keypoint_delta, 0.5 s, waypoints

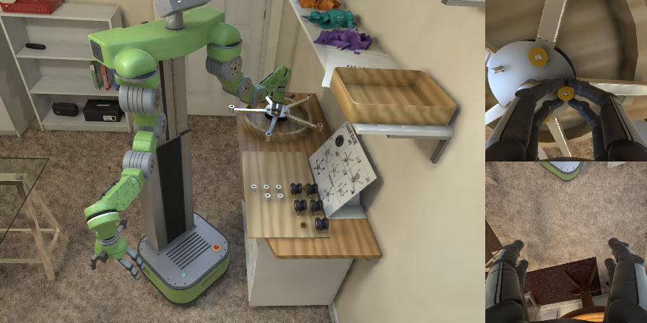R -333 1002 612, 0 100 0, 98 0 -20, 126, tips 18 -74 147, 18 74 147, -18 74 147, -18 -74 147. L 279 1100 1742, 0 100 0, -25 0 -97, 6, tips 18 11 147, 18 -11 147, -18 -11 147, -18 11 147. Base. Camera 1978, 5 65 76, 100 -7 0

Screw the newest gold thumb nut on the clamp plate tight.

R500500500 L500503500504500506497500495t500491497i500511496m500511496r500489496 B500500500
